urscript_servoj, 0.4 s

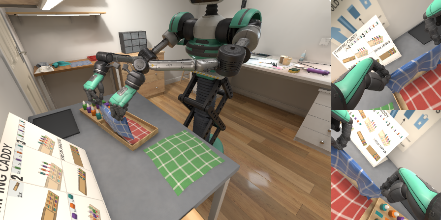R joints 56 16 -29 64 34 -68 5, 678 -158 156, -1 5 -100, 97 24 1, 0, tips 15 39 123, 23 46 124, 7 49 123, -10 43 56, -22 42 51. L joints 78 18 -79 66 47 -61 52, 663 40 161, 1 -5 -100, -100 3 -2, 0, tips 15 -48 121, 22 -52 125, 5 -51 123, -10 -43 56, -22 -42 51. Torso joints 298. Base. Camera 882 557 512, -57 -63 -52, -74 68 -2
servoj([0.9725, 0.2870, -0.5094, 1.1125, 0.5887, -1.1941, 0.0800]) # right
rq_move(255) # right
set_thumb([0.015, 0.039, 0.123]) # right
set_index([0.023, 0.046, 0.124]) # right
set_middle([0.007, 0.049, 0.123]) # right
set_ring([-0.010, 0.043, 0.056]) # right
set_little([-0.022, 0.042, 0.051]) # right
servoj([1.3653, 0.3181, -1.3780, 1.1439, 0.8184, -1.0653, 0.9135]) # left
rq_move(255) # left
set_thumb([0.015, -0.048, 0.121]) # left
set_index([0.022, -0.052, 0.125]) # left
set_middle([0.005, -0.051, 0.123]) # left
set_ring([-0.010, -0.043, 0.056]) # left
set_little([-0.022, -0.042, 0.051]) # left
set_torso([0.298])
set_base([0.000, 0.000, 0.0000])

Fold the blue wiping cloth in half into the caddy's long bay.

servoj([0.9777, 0.2710, -0.5121, 1.0586, 0.5849, -1.1519, 0.0617]) # right
set_thumb([0.020, 0.068, 0.109]) # right
set_index([0.018, 0.032, 0.117]) # right
set_middle([0.005, 0.038, 0.117]) # right
set_ring([-0.011, 0.043, 0.056]) # right
servoj([1.3518, 0.3008, -1.3800, 1.1027, 0.8092, -1.0360, 0.9030]) # left
set_thumb([0.018, -0.064, 0.112]) # left
set_index([0.020, -0.039, 0.119]) # left
set_middle([0.006, -0.042, 0.118]) # left
set_ring([-0.010, -0.044, 0.055]) # left
set_base([0.000, 0.000, -0.0002])
